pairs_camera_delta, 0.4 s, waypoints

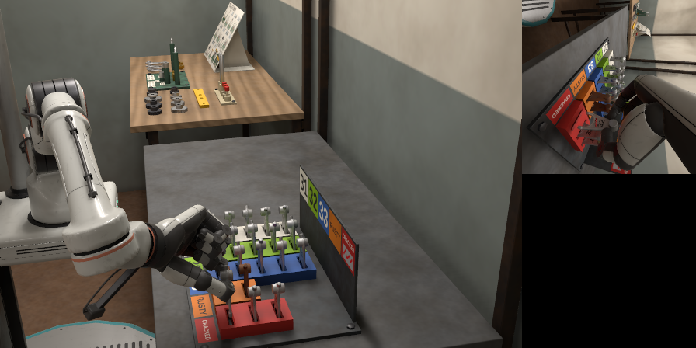R -48 182 1047, 79 49 36, -16 -39 91, 8, tips 25 44 155, 25 84 157, 9 64 89, -14 61 80, -31 60 72. Base. Camera 665, -2 -92 -38

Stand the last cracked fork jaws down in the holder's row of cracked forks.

position x=+1 y=+10 z=+1 rotation rx=+1.1 ry=-0.2 rz=+0.5 grip=-8 thumb thumb_x=+1 thumb_y=+12 thumb_z=-5 index index_x=+2 index_y=-10 index_z=-5 middle middle_x=+0 middle_y=-1 middle_z=+0 ring ring_x=+0 ring_y=+0 ring_z=+0 little little_x=+1 little_y=-1 little_z=+0 | base forward=+0 left=+0 turn_left=+0.0
